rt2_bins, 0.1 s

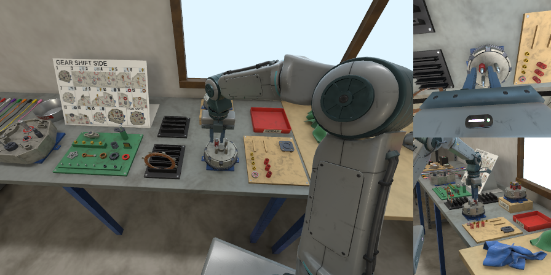R 462 311 105, 0 0 -100, 30 -95 0, 26. Base. Head 21 46. Camera -1 178 616, 65 24 -72, 35 -94 0

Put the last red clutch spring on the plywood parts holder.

0 128 128 126 128 128 128 195 128 128 128 128 128
